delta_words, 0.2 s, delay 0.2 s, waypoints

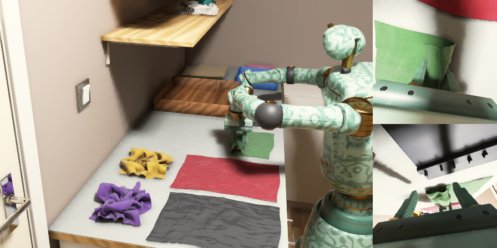R 278 708 1721, -16 77 -62, 97 0 -24, 78. L 235 724 1486, 7 100 -2, -97 7 23, 34. Base. Camera 740, 1 39 92, 100 -3 0

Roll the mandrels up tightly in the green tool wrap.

R left 3 up 12 near 7 tipaway 5 tipright 1 open 1 L right 0 tipaway 1 B500500500
